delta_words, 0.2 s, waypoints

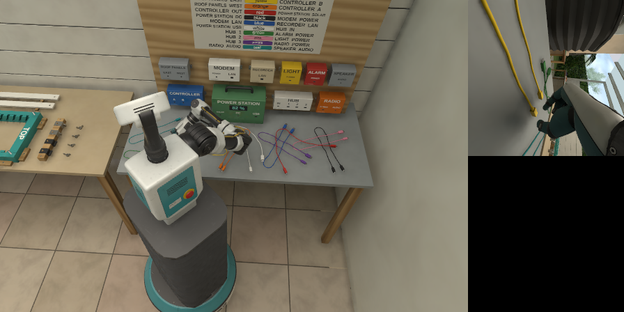R -305 1313 1111, -75 65 13, -19 -3 -98, 12, tips 15 28 125, 15 66 126, 6 44 74, -10 40 66, -21 39 59. Base. Camera 2168, 1 80 60, 100 -1 0

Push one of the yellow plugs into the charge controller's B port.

R left 4 down 24 away 2 tipleft 2 close 2t500503500i500497500m500500500r500500500l500500500 B500500500
